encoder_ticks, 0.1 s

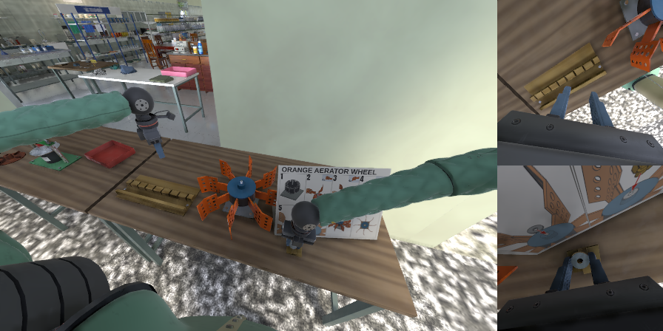R joints 94 30 -128 132 -114 61 -73, 467 -63 24, 0 0 -100, 1 -100 0, 31. L joints 119 88 -117 122 92 -90 -10, 567 531 283, -1 0 -100, -70 -71 1, 36. Torso joints 730. Base. Camera 142 27 697, 72 21 -66, 28 -96 0
3115,2388,587,3548,750,2746,1215,31,3399,3044,712,3441,3091,1018,1933,36,730,0,0,2048

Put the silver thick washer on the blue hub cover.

3119,2390,591,3553,754,2747,1216,0,3399,3045,712,3441,3091,1018,1932,36,730,0,0,2048
